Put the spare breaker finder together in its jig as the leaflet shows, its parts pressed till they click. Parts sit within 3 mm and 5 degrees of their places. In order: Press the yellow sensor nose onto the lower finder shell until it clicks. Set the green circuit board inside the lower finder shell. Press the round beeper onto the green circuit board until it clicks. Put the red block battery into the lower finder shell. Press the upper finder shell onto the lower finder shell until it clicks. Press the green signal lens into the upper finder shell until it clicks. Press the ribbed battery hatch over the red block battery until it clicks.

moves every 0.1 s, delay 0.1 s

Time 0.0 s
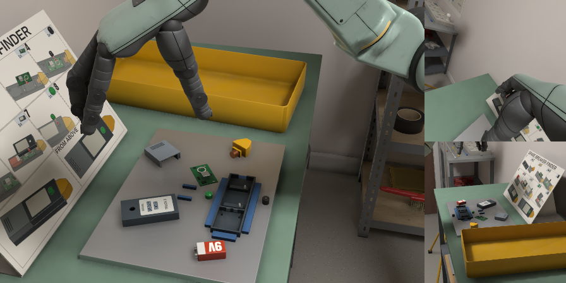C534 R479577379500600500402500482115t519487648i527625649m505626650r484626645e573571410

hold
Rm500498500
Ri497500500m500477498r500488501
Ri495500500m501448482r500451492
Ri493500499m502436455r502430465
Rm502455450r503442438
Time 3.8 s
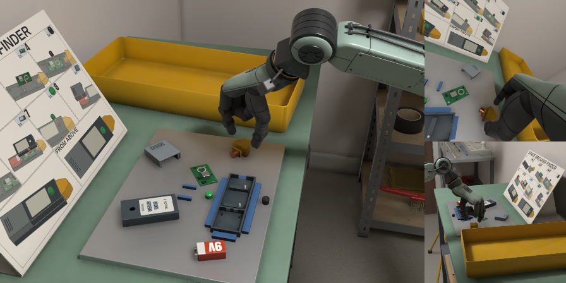C534 R514635455500600500430500572027t519524648i519588650m508552589r486549580e623590429

R499506501
R498511501
R498513501
R499512500
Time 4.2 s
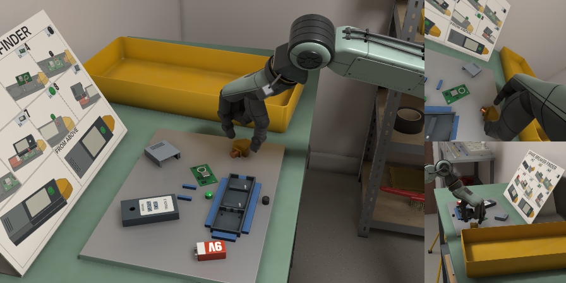C534 R514638455500600500430501572027t519524648i519588650m508552589r486549580e623590429

R500507500
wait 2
Rt500502500i500499500
Rt500505500i500496500
hold
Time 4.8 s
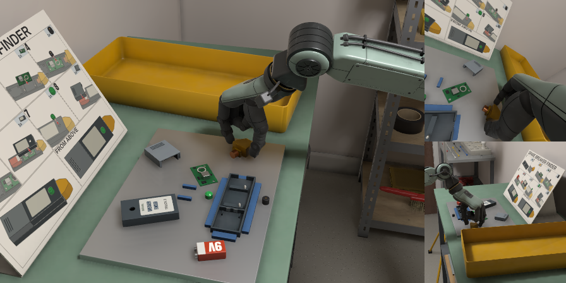C534 R514640455500600500430500572027t519524648i519588650m508552589r486549580e623590429

Rt500504500i500496500
Rt500503500i500496500
Rt500503500
Rt500499500i500501500
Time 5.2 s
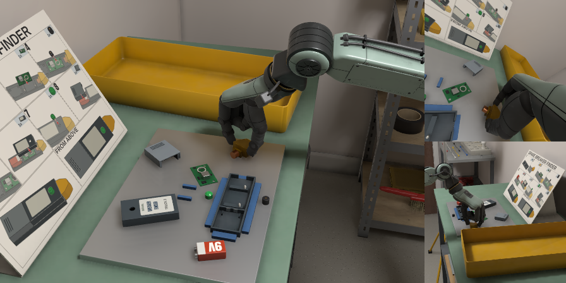C534 R514640455500600500430500572019t520530649i520583650m508552589r486549580e623590429

Rt501515497i502485497m500500498r500500498
Rt503529491i505471491m500500496r500500496
Rt504539485i507462484
Rt504539484i507462484m500500496r500500496
Rt504541483i507460482m500500496r500500497
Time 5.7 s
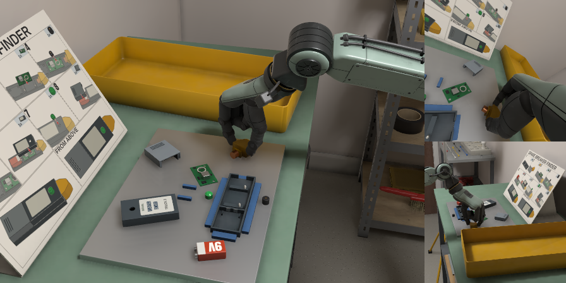C534 R514640455500600500430500572015t520532648i521581650m508552586r486549576e623590429

Rt505541483i508459482m500500496r500500497
Rt505542482i508458481m500500496r500501497
Rt505543482i508457481m500500496r500501497
R500499499t505544481i508457480m500500496r500501497
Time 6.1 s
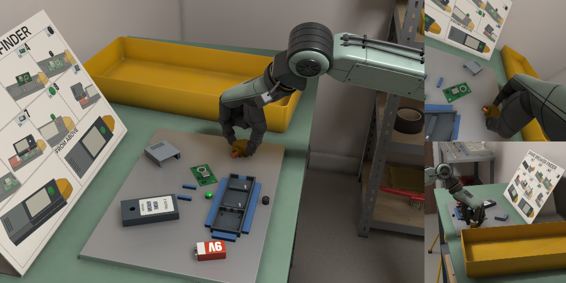C534 R514640455500600500430500572015t520533648i520581649m508552581r486549572e623590429

R500493495500496500500m500501497r500501497
R501487490500491500500m500501498
R501486479501484500500
R501487470501477501500m500501499r500501499
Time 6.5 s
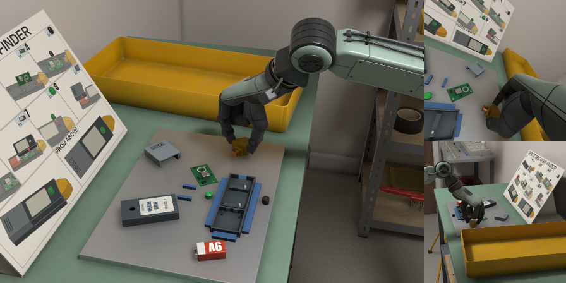C534 R514637453500600500426500567015t519533648i521581650m508553577r486550569e625590429

R501491466500473501500
R501496468500474501500
R500504477500482501500
R500510487499490500500
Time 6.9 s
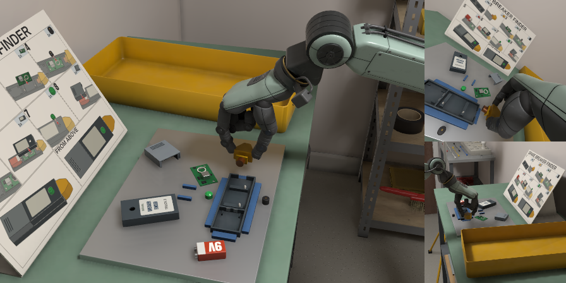C534 R514634441499600501408499540015t519533648i521581650m508554576r486551568e629591429

R501509495
R500503499t507544481
hold
hold
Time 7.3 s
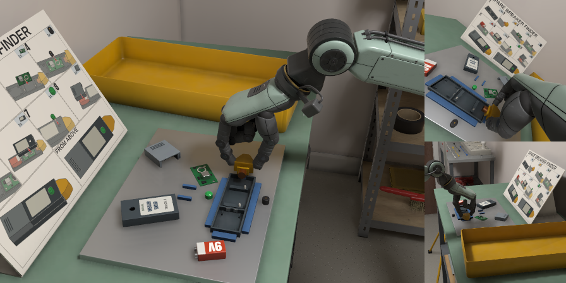C534 R514637436499600501404499527015t519533648i521581650m508554576r486551568e630591429

R500501500500501500500
R499503500500502500500
R499503500
R500503500
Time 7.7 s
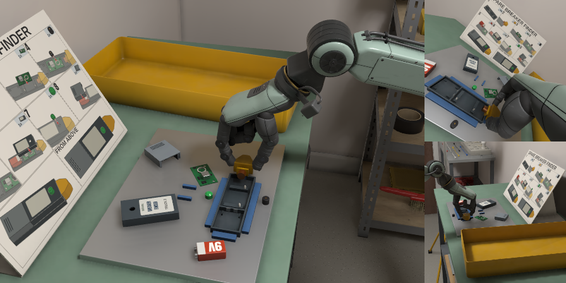C534 R514637436499600501404499529016t520533648i521581650m508554576r486551568e630591429

R500502499
hold
R500500499
R500500499
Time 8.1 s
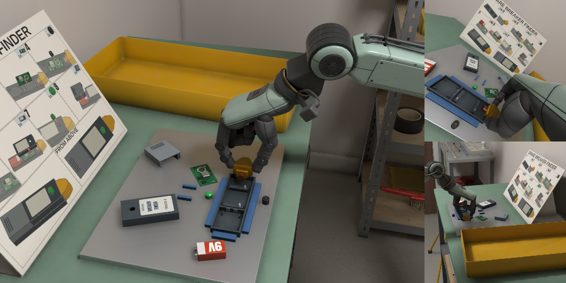C534 R514638436499600501404499529016t520533648i521581650m508554576r486551568e630591429

R500502499
R500504500
R500504500
R500503500
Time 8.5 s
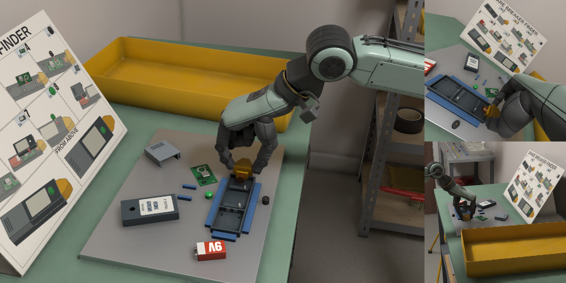C534 R514639436499600501404499529016t520533648i521581650m508554576r486551568e630591429

Rt508544480
hold
hold
R501506499500500499500
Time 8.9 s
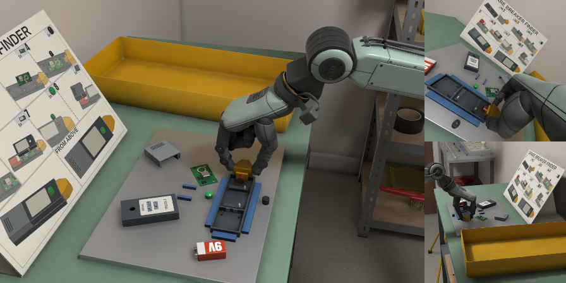C534 R514639436499600501404499529015t520533648i521581650m508554576r486551568e630591429

R501510498
R502514497
R502518497500500498500t505543481
R502518497
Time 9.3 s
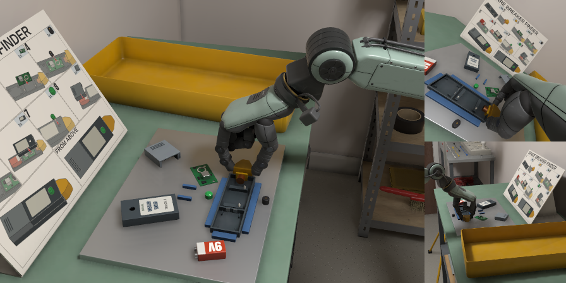C534 R514640436499600501404498529015t520534648i521582650m508554576r486551568e630590429

hold
hold
R501512498
R501507499500500499500
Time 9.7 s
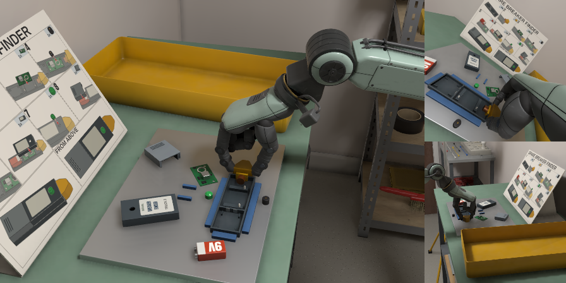C534 R514640435499600501404499529015t518534648i521582649m508554576r486551568e630591429

R500504499500500500500
R500500500t504533488i505465487
Rt501512497i501488497
Rt500500499i501500500
